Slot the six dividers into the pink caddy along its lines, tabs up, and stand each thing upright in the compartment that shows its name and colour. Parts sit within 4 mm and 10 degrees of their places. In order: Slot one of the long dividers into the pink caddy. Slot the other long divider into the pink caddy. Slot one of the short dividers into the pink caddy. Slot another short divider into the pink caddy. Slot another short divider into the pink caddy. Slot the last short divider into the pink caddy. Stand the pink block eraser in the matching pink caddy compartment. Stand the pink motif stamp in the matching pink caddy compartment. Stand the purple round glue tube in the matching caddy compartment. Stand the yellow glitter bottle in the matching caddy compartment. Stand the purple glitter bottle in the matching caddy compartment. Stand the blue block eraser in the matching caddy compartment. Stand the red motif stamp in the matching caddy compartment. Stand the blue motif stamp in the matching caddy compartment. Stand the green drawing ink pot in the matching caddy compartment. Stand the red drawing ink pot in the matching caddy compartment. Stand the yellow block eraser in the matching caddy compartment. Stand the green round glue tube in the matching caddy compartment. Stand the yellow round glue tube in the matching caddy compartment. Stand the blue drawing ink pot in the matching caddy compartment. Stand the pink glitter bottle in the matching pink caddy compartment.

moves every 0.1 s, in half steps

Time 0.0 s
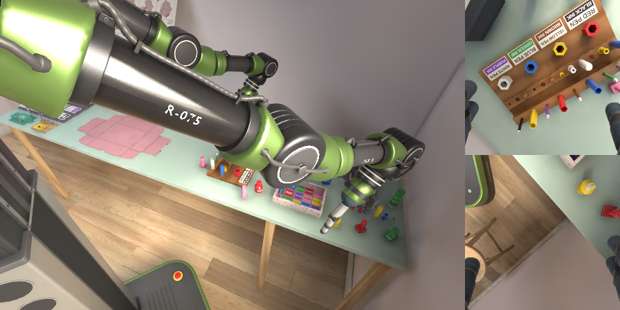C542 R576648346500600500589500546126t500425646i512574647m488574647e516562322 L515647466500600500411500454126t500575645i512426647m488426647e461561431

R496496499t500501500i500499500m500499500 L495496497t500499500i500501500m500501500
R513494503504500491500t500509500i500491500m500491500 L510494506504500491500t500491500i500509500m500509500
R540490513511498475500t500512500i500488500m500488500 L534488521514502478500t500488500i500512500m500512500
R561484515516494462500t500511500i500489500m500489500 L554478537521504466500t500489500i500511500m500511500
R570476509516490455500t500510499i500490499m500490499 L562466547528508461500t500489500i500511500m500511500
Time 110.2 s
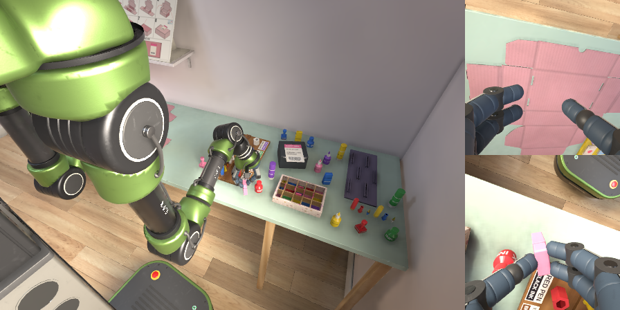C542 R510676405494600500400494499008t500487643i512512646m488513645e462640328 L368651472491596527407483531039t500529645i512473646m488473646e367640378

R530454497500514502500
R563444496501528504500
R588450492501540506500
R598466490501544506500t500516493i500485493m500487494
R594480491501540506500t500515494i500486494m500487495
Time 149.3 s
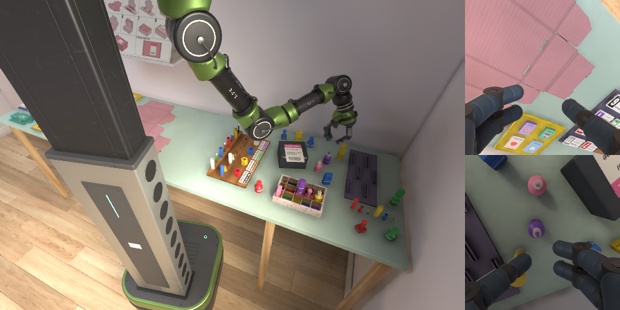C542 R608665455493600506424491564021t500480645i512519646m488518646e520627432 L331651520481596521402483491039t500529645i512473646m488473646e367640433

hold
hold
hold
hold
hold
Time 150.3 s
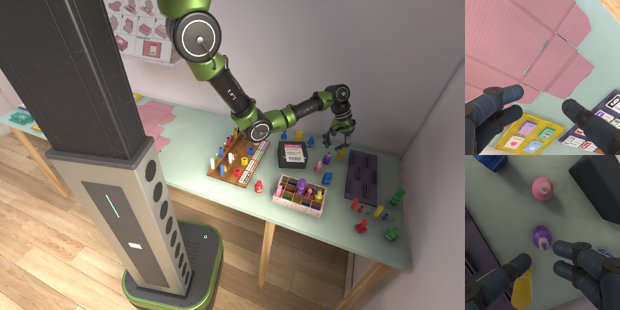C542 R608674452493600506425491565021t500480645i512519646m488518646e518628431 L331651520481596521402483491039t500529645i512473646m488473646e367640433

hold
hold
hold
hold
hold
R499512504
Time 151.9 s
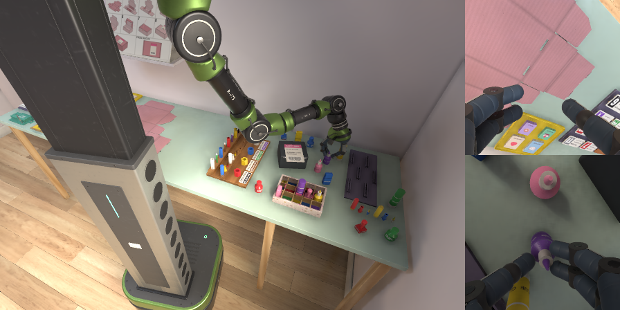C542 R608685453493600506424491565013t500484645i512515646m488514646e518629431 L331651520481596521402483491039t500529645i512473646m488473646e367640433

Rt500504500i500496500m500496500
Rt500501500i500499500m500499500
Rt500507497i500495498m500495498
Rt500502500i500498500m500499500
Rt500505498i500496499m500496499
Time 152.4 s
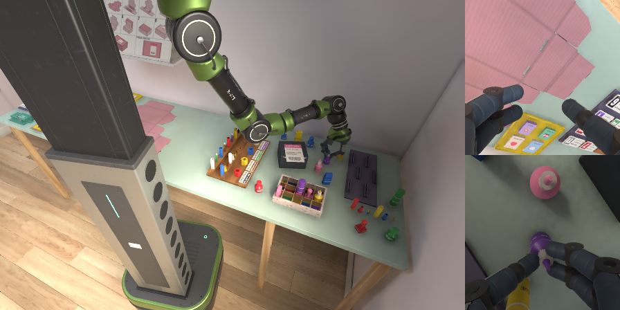C542 R608685453493600506424491565006t500489645i512512646m488511646e517629431 L331651520481596521402483491039t500529645i512473646m488473646e367640433

Rt500510496i500492497m500491497
R498494498t500515493i500489495m500487495
R498482498t500512494i500490496m500489495
R498468498t500511495m500491496
R498458498t500509496i500491497m500492497
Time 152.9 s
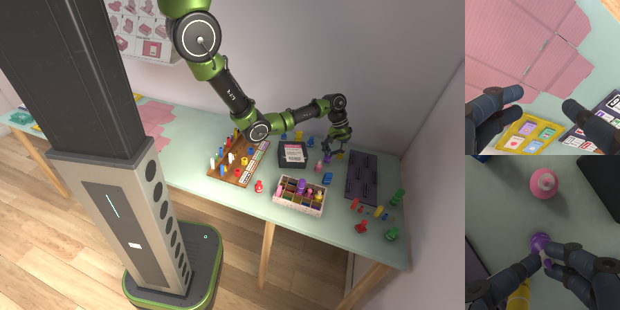C542 R608682453493600506424491565001t500491643i512510645m488508645e517629431 L331651520481596521402483491039t500529645i512473646m488473646e367640433

R500456498m500493497
R498468498t500508497
Ri500492497
Rt500507497i500493497m500494497
Rt500507497m500495498
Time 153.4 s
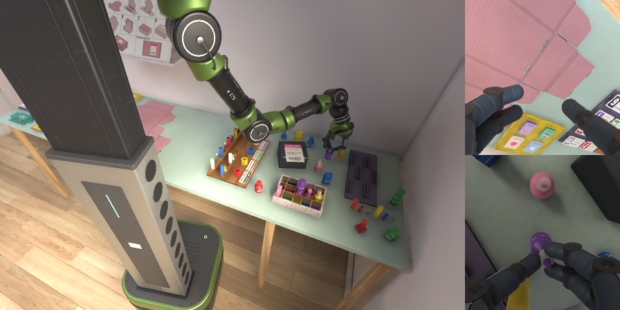C542 R608677453493600506424491565002t500491644i512510646m488509645e518628431 L331651520481596521402483491039t500529645i512473646m488473646e367640433

Rt500506497i500494497
Rt500506498i500494498
R497482495
R493454485500498500500
R483430461
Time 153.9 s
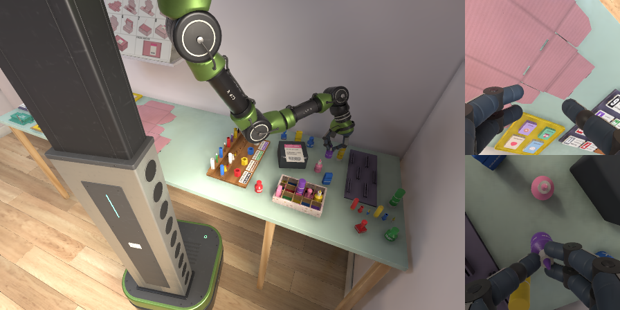C542 R608673452493600506424491564002t500490644i512510646m488509646e518629431 L331651520481596521402483491039t500529645i512473646m488473646e367640433

R468422429500496502500
R453430400500496502500t500505498m500496499
R442446382501494504500i500495498
R438462371t500504498
R437472367501496504500t500504499m500497499
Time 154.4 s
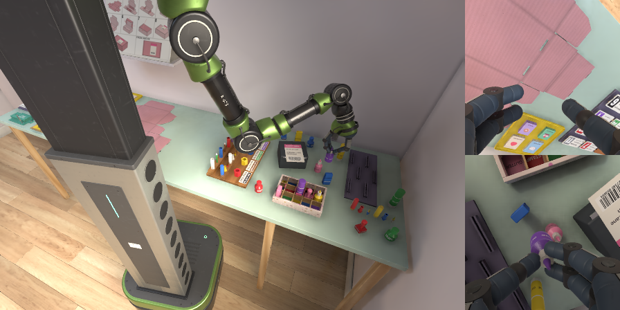C542 R598661431492599507422489562002t500490644i512510646m488509646e510633423 L331651520481596521402483491039t500529645i512473646m488473646e367640433

R437478367t500503499i500496499
R437480367501500504500
R437484367i500497499m500498499
R436488365501504504500t500503499
R440508370t500502500i500498499m500499500
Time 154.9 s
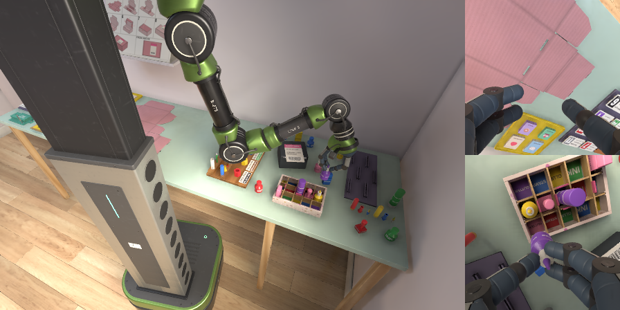C542 R585658403490599508423487562003t500490645i512511646m488509646e500637414 L331651520481596521402483491039t500529645i512473646m488473646e367640433

R444534381498504502500
R456562405498504502500t500501499
R469580437t500501499i500498499m500499499
R482572467i500499499m500500499
R491548486t500501500
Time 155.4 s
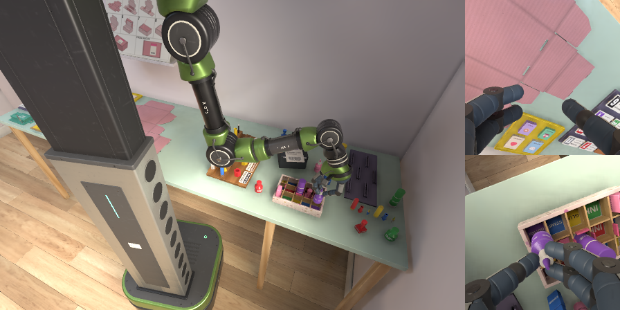C542 R577671387489599508424486564004t500489645i512511646m488509646e491639411 L331651520481596521402483491039t500529645i512473646m488473646e367640433

Rt500503499i500497499m500498499
Rt500506498i500495498m500496499
Rt500507497i500494498m500495498
hold
Rt500504498
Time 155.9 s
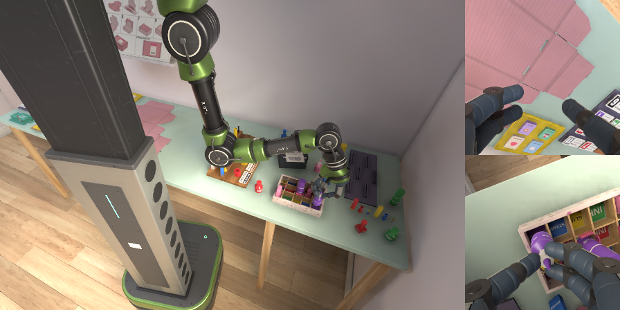C542 R577672387489599508424487564002t500490644i512511646m488509646e489639411 L331651520481596521402483491039t500529645i512473646m488473646e367640433

R500498500497502495500m500496499
R500500502496502491500t500504499i500495498m500497499
R498502502496502491500
R498504502497500495500
R498512500
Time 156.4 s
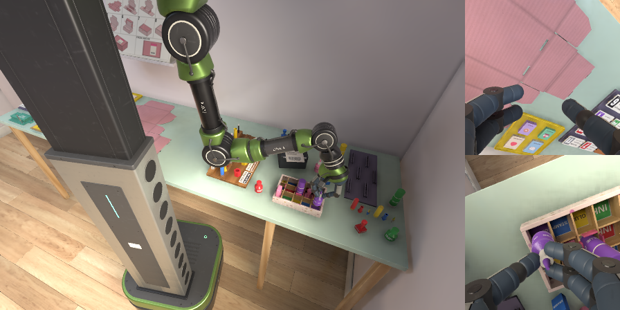C542 R578673388493600505425491565003t500490645i512510646m488509646e487640412 L331651520481596521402483491039t500529645i512473646m488473646e367640433

R498522500t500503499i500496499m500498499
R500534498i500497499
R500542498t500502499i500498499m500499500
R500540498t500501499i500498499
R498532498m500499500
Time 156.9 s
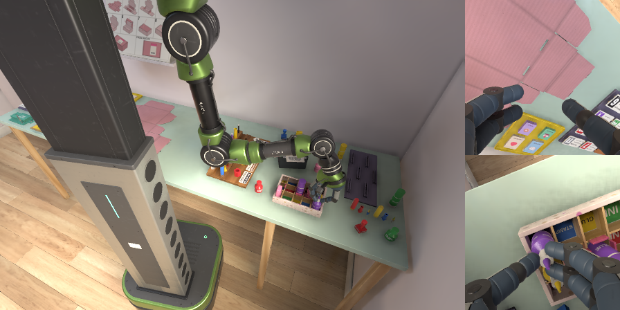C542 R578680388493600505424491565004t500489645i512511646m488509646e485640412 L331651520481596521402483491039t500529645i512473646m488473646e367640433

R498520498t500501500
R498512498t500503499i500497499m500498499
R500506498t500505499i500496499m500497499
hold
Rt500503499m500498499
Rt500502499i500497499
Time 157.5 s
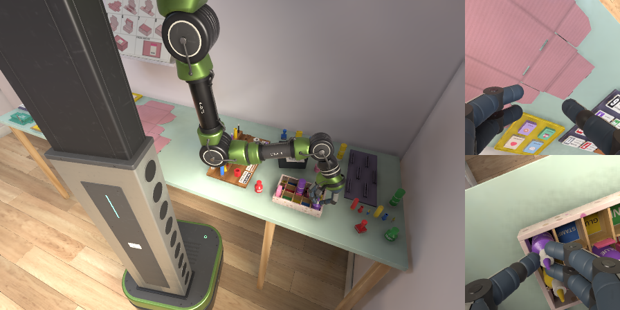C542 R578683387493600505424492565003t500490645i512511646m488509646e485640413 L330651520481596521402483491039t500529645i512473646m488473646e367640433

Rt500501499i500498499m500499499
Rt500501500
Rt500501500i500499500m500499500
Rt500501500i500500501m500500501
Rt500499500i500502500m500501500
Rt500497500i500503500m500503500
Rt500496500i500504500m500504500
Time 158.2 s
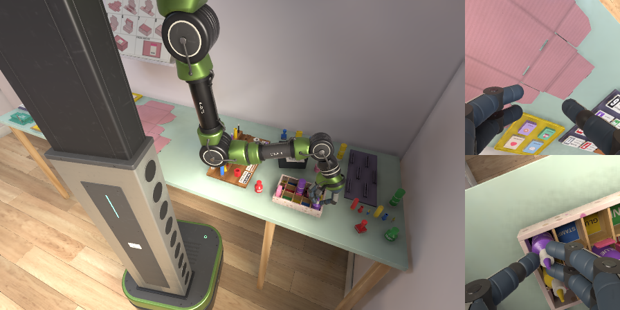C542 R578683387493600505424492565006t500488645i512512646m488510646e485640413 L330651520481596521402483491039t500529645i512473646m488473646e367640433

Rt500495500i500504500m500505500
Rt500497500i500504500m500505500
Rt500498500i500502500
Rt500498500
hold
hold
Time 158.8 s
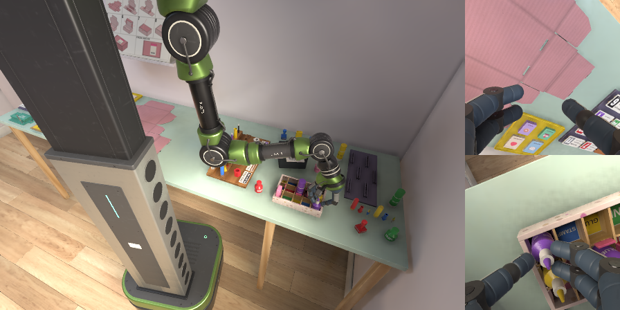C542 R578683388493600505424492565017t500483645i512517646m488516646e485640413 L331651520481596521402483491039t500529645i512473646m488473646e367640433

hold
R498476500
R500454502500502500500t500495500i500504500m500505500
R511440520500514498500t500494500i500505500m500506500
R524444542500530498500t500495500
R541460573500552498500
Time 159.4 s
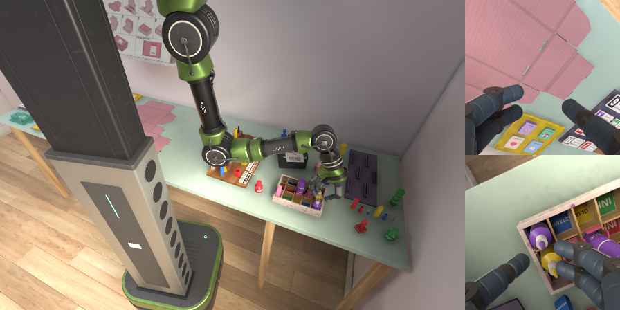C542 R579675390494600505429492570026t500478645i512521646m488521646e487640413 L330651520481596521402483491039t500529645i512473646m488473646e367640433

R552476593500568500500
R554490592500570500500
R550500585500564498500
R551508587500566498500
R552516593500572498500
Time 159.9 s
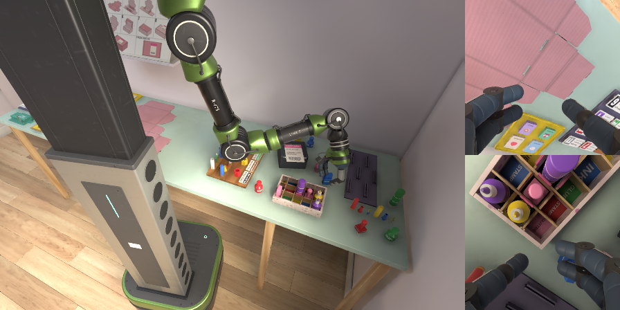C542 R590673409498600507468493594028t500477645i512522646m488522646e502636416 L331651520481596521402483491039t500529645i512473646m488473646e367640433

R549530587498568498500
R539540573498558500500
R524534544500538500500
R511518520
hold
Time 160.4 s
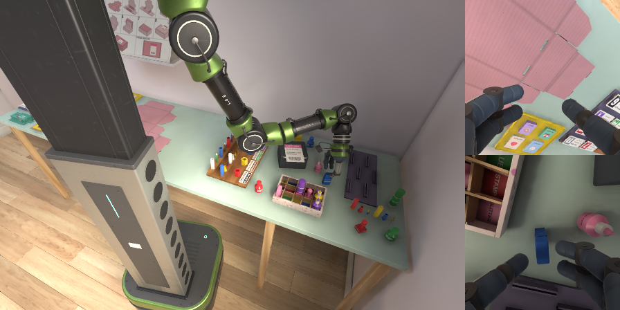C542 R598679422500600506504494600028t500477645i512522646m488522646e514632421 L331651520481596521402483491039t500529645i512473646m488473646e367640433

R498498500
hold
hold
R500516498500498500500
R500528498t500504500i500496500m500497500
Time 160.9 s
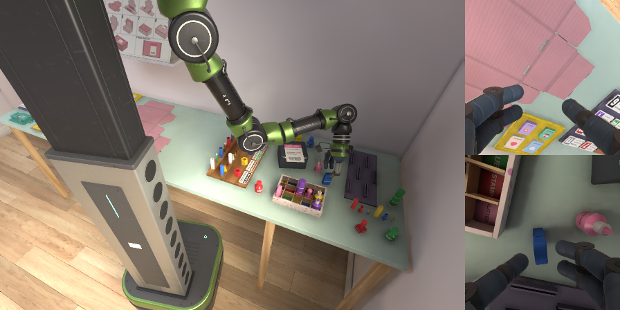C542 R598680423500600506505494600028t500477645i512522646m488522646e514632422 L331651520481596521402483491039t500529645i512473646m488473646e367640433

R497528497t500505500i500495500m500496500
hold
Rt500505500i500495500m500496500
Rt500505500i500495500m500496500
Rm500496500
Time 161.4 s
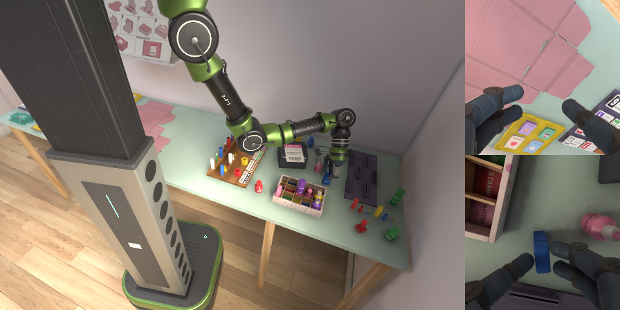C542 R598684422500600506504494600015t500484645i512515647m488517646e514632421 L331651520481596521402483491039t500529645i512473646m488473646e367640433

Rt500501500i500499500m500501500
Rt500507497i500494498m500495498
R498496500t500515493i500489495m500490496
R498484498t500516492i500487494m500487495
R498468498i500487495m500488496
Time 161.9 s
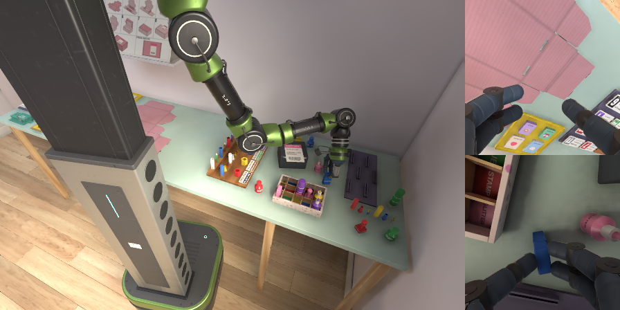C542 R598683423500600506504494600009t500487644i512513646m488515646e513632421 L331651520481596521402483491039t500529645i512473646m488473646e367640433

R500458498t500514494i500487495
R500456498t500515493i500486494m500487495
R498468498
R498482498
hold
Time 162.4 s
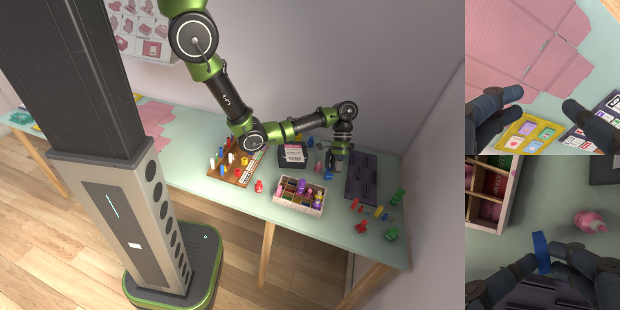C542 R598676422500600506504494600009t500488644i512513646m488514646e514632421 L331651520481596521402483491039t500529645i512473646m488473646e367640433

hold
hold
R493470497500496500500
R489440496500492498500
R490418490497482488500
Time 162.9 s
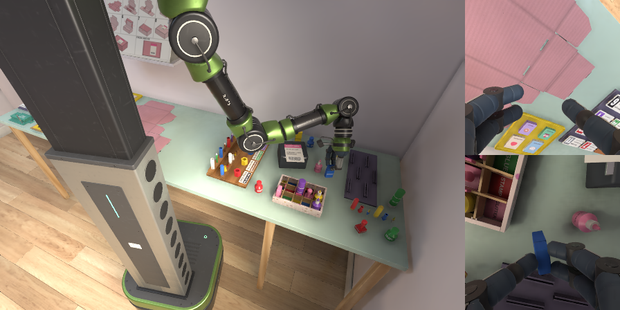C542 R597671422501600506501494600009t500488644i512513646m488514646e514632421 L331651520481596521402483491039t500529645i512473646m488473646e367640433

R492416483498472480500
R479428480496464482500
R457442481496460491500
R418458482498450502500
R388468485501442512500
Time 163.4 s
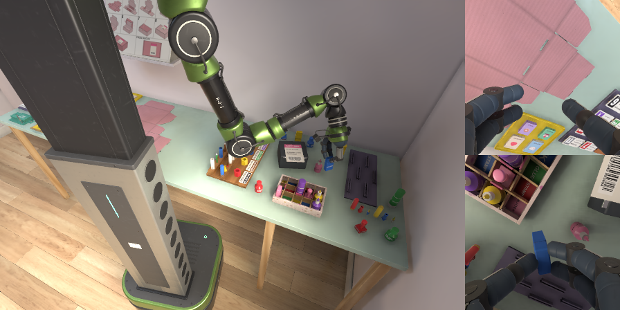C542 R589658419506600506473496596009t500488644i512513646m488514646e504635420 L331651520481596521402483491039t500529645i512473646m488473646e367640433

R376478485502438518500t500514494
R380484484502438516500
R381490480501434512500
R375500475502426508500
R377526473503422505500
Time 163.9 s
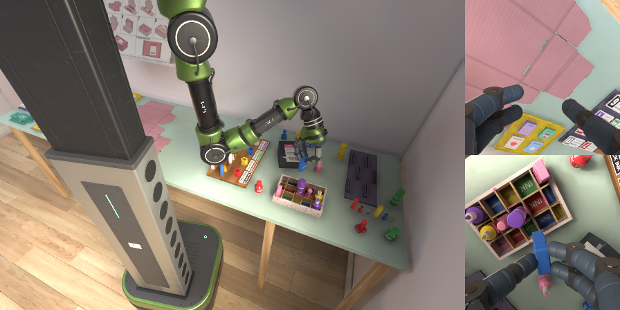C542 R566656416495600507436491576009t500488644i512513646m488514646e482640416 L331651520481596521402483491039t500529645i512473646m488473646e367640433

R386554475503426503500
R414580481502446502500
R446588488500468500500
R474568494500484500500
hold
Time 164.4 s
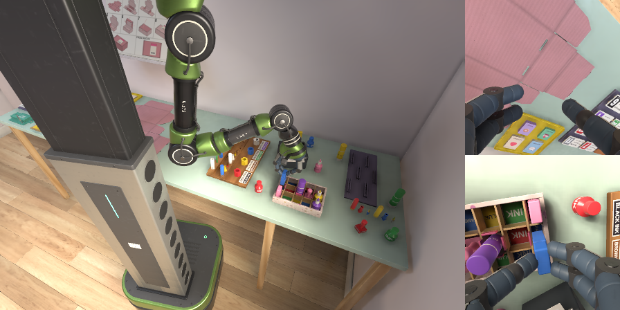C542 R549671412491599505412490547009t500488644i512513646m488514646e457639414 L330651520481596521402483491039t500529645i512473646m488473646e367640433

hold
hold
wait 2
R500500500
R502502500
R502514500
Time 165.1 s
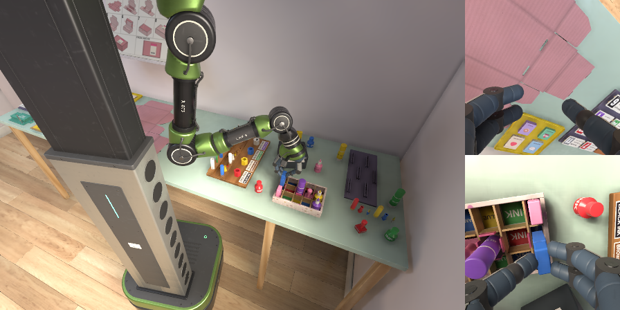C542 R549672412491599505412490547009t500488644i512513646m488514646e456638414 L330651520481596521402483491039t500529645i512473646m488473646e367640433

R502526498t500513495
R500538498
R498546498
R498542498
R500534498i500488495m500489495
